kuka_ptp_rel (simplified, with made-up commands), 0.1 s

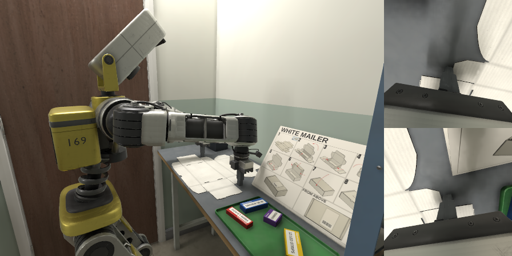R joints 84 23 -108 67 -88 69 -126, 535 -148 12, 0 -1 -100, -17 -98 1, 0. L joints 84 16 -117 37 110 -68 8, 601 226 12, 0 1 -100, -17 -99 -1, 0. Torso joints 405. Base. Camera -81 -677 455, 54 81 -23, 83 -56 -1

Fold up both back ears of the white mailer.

R: PTP_REL {A1 0.01, A2 -0.12, A3 0.04, A4 -0.13, A5 0.04, A6 0.06, A7 -0.02}
L: PTP_REL {A1 0.04, A2 -0.03, A3 0.01, A4 0.05, A5 -0.02, A6 -0.04, A7 0.08}
